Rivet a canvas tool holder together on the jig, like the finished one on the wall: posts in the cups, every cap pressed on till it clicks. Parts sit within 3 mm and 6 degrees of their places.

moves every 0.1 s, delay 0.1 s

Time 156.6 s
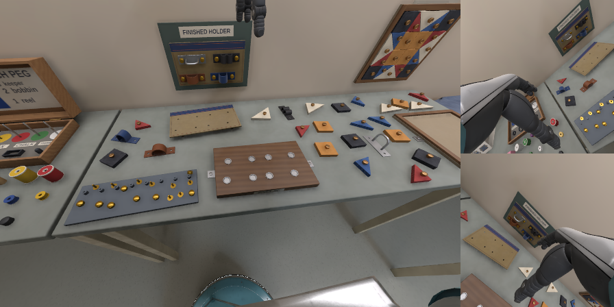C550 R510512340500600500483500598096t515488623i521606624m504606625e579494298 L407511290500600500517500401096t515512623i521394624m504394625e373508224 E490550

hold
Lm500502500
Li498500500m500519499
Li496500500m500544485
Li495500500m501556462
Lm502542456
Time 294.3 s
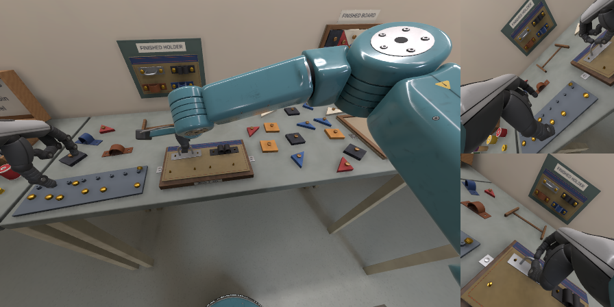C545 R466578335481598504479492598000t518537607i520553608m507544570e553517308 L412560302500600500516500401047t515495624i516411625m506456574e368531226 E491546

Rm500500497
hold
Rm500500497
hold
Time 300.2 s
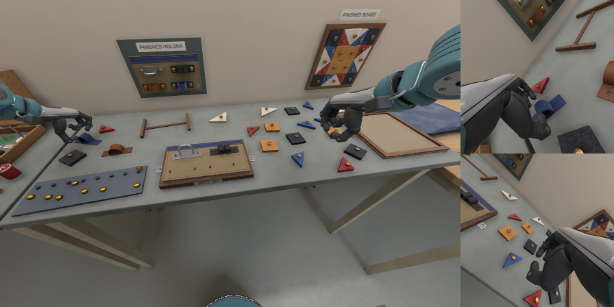C545 R565560327500600500485500599004t518533607i518561608m506544574e630525265 L369586358500600500485500401022t516478606i517427607m506456574e387540267 E491546

L500500500
Lt501495500i500505500
hold
hold
Li500505500
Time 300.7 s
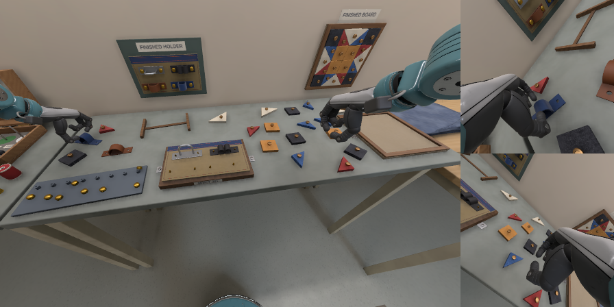C545 R564560327500600500485500599004t518533607i518561608m506544574e630525265 L369586358500600500485500401016t517475606i517431607m506456574e387541267 E491546

Lt500499500
Lt500499500i500505500
Lt500498500i500505500
Lt500497500i500500501
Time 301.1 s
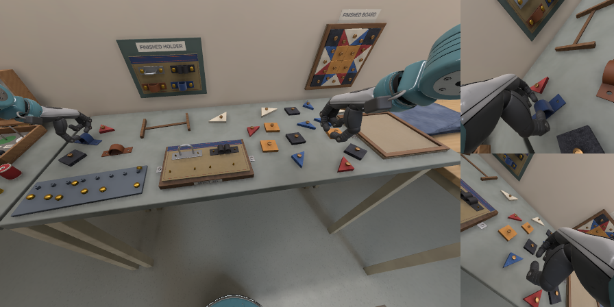C545 R564560327500600500485500599004t518533607i518561608m506544574e630525265 L369586358500600500485500401012t517473606i518435608m506456574e387541267 E491546

Lt500499499i500501499
Lt501497498i501503498m500500498
Li501504498m500500497
Lt501496499i501505499m500500497
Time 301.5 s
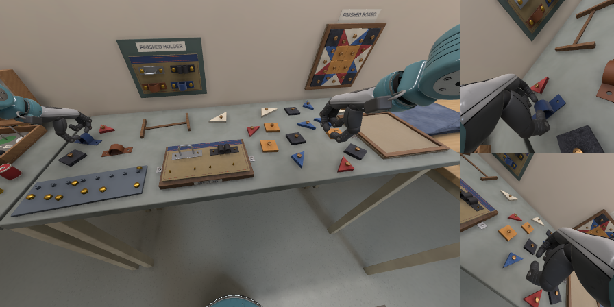C545 R564560327500600500485500599004t518533607i518561608m506544574e630525265 L369586358500600500485500401011t517472606i518435608m506456573e387541267 E491546

Lt500496499i501506498m500500497
Lm500500497
Lt500495498m500500497
L500495500e500494500
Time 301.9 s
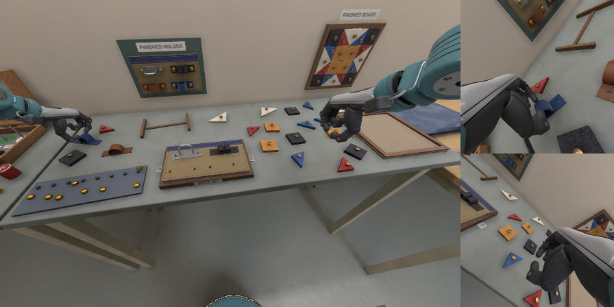C545 R564560327500600500485500599004t518533607i518561608m506544574e630525265 L369586358500600500485500401011t518472607i518436608m506456569e387541267 E491546

L500485500m500500497
L500471500
L501458500
L508452498500499500500m500500497
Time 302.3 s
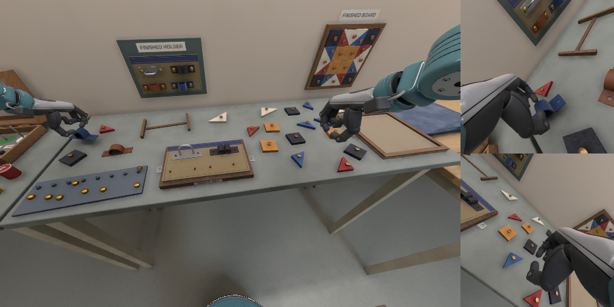C545 R564560327500600500485500599004t518533607i518561608m506544574e630525265 L369578358500600500485500401011t518472607i518436608m506456566e387537267 E491546

L521455494500498500500
L534468490500498500500
L545484488500497500500m500499499e484493479
L551496486500496499500e486495481
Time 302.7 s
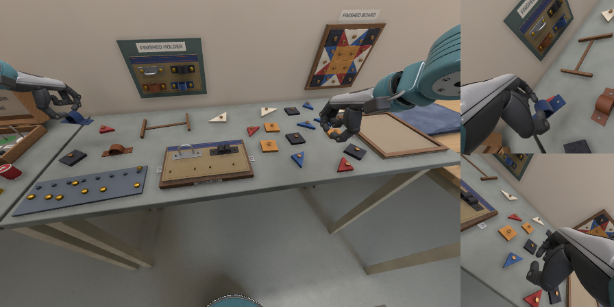C545 R564560327500600500485500599004t518533607i518561608m506544574e630525265 L379561355500600501488501401011t518472607i518436608m506456563e384530263 E491546

L553500485499497499500
L554500485499497499500
L554500486500497499500
L553500485500496499500
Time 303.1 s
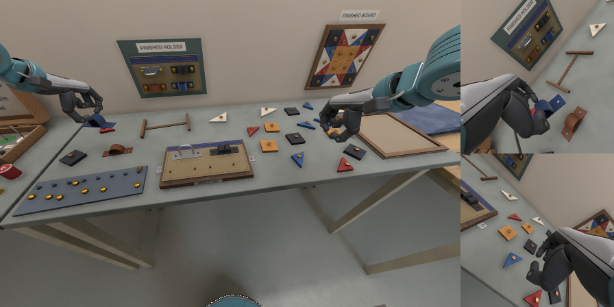C545 R564560327500600500485500599004t518533607i518561608m506544574e630525265 L402561349500600500493500400012t518472607i518436608m506455563e380529257 E491546

L553500485500496499500
L553500486500497499500e507493509
L553500486500497499500e510490512
L553500485499496499500
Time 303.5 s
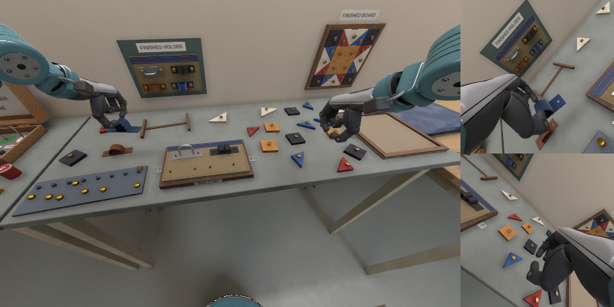C545 R564560327500600500485500599004t518533607i518561608m506544574e630525265 L424561343500600501499501400012t518472607i518436608m506455563e381527259 E491546

L553500485499496499500
L553500486500497499500
L553500486500497499500
L553500486500497499500e526491523
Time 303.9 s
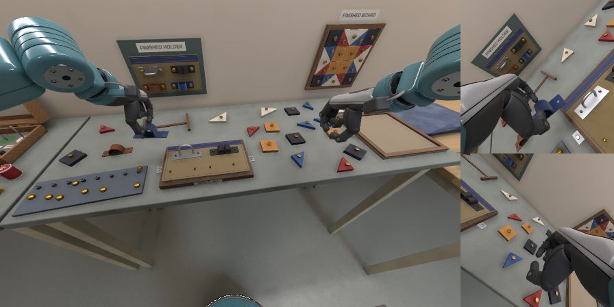C545 R564560327500600500485500599004t518533607i518561608m506544574e630525265 L447561337501600501504500400012t518472607i518436608m506455563e388524267 E491546

L553499486500497499500e531489524
L553500485499496499500e535489524
L553500485499496499500
L552501486500497500500
